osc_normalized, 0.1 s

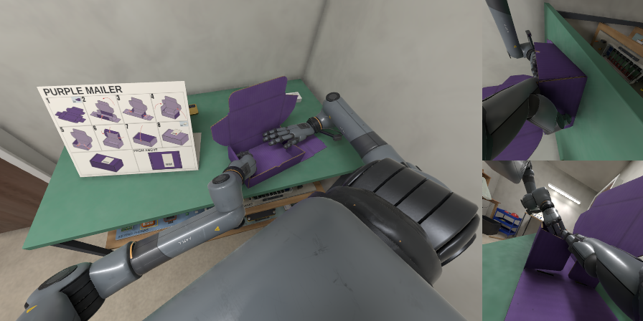R 368 -429 2, 2 56 -83, 36 77 53, 30, tips 62 101 74, 33 142 97, 6 153 102, -22 144 97. L 404 -229 31, 76 -7 -65, 10 99 1, 5, tips 19 -35 123, 24 -56 122, 6 -57 122, -14 -59 120. Base. Head -35 55. Camera 106 -37 559, 47 -33 -82, -57 -82 0

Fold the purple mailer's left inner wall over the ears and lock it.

[0.000, 0.000, 0.000, 0.000, 0.000, 0.000, 0.37, -0.012, 0.005, 0.001, 0.000, 0.000, 0.000, 0.000, 0.000, 0.000, 0.000, 0.000, 0.000, -0.002, -0.002, -0.012, 0.000, 0.000, 0.000, 1.00, 0.000, 0.000, 0.000, 0.000, 0.000, 0.000, 0.000, 0.000, 0.000, 0.000, 0.000, 0.000, 0.000, 0.000, 0.000, 0.000, 0.000]
